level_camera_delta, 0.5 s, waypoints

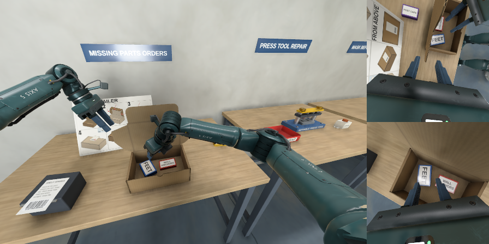R -122 365 389, -40 86 31, 63 1 78, 40. L -302 252 427, 40 91 8, 22 -1 -98, 40. Base. Camera 488, 0 48 88, 100 0 0

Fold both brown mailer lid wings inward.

R615388542504439493500 L500500500 B500500500
